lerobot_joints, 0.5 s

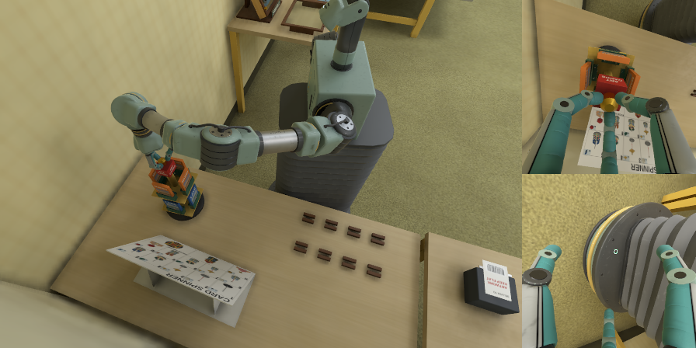R joints -20 35 -55 43 -56 33 36, -78 -313 407, -12 48 -87, 42 82 39, 142, tips 0 -82 147, 71 41 147, -71 41 147. L joints 112 30 -113 64 -102 108 -155, 603 263 1067, -2 0 -100, -87 -50 2, 22, tips 0 19 146, 16 -9 145, -17 -9 146. Torso joints 366. Base. Camera 218 772 1820, 5 -53 -85, -100 -7 -1
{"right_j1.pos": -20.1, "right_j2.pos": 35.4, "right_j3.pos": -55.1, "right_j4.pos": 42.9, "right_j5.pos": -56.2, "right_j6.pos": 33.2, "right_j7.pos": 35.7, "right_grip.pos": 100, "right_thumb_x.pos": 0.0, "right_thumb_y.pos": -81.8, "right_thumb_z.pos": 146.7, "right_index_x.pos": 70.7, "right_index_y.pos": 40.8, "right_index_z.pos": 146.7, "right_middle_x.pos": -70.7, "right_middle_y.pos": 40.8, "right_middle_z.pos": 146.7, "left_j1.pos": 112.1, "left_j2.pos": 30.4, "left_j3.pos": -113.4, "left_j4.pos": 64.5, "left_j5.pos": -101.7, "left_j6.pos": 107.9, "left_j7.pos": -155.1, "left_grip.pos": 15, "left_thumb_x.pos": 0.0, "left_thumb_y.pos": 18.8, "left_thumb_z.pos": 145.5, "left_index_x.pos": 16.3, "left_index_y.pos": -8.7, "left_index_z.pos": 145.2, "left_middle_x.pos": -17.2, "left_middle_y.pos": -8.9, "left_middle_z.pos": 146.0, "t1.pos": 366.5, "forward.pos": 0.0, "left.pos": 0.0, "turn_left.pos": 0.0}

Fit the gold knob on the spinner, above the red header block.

{"right_j1.pos": -20.1, "right_j2.pos": 35.4, "right_j3.pos": -55.1, "right_j4.pos": 42.9, "right_j5.pos": -56.2, "right_j6.pos": 33.2, "right_j7.pos": 35.7, "right_grip.pos": 100, "right_thumb_x.pos": 0.0, "right_thumb_y.pos": -81.8, "right_thumb_z.pos": 146.7, "right_index_x.pos": 70.7, "right_index_y.pos": 40.8, "right_index_z.pos": 146.8, "right_middle_x.pos": -70.7, "right_middle_y.pos": 40.8, "right_middle_z.pos": 146.8, "left_j1.pos": 112.1, "left_j2.pos": 30.6, "left_j3.pos": -113.4, "left_j4.pos": 64.6, "left_j5.pos": -101.7, "left_j6.pos": 107.9, "left_j7.pos": -154.9, "left_grip.pos": 21, "left_thumb_x.pos": 0.0, "left_thumb_y.pos": 23.0, "left_thumb_z.pos": 146.0, "left_index_x.pos": 19.9, "left_index_y.pos": -11.0, "left_index_z.pos": 145.5, "left_middle_x.pos": -21.1, "left_middle_y.pos": -10.8, "left_middle_z.pos": 146.4, "t1.pos": 366.5, "forward.pos": 0.1, "left.pos": 0.0, "turn_left.pos": 0.0}
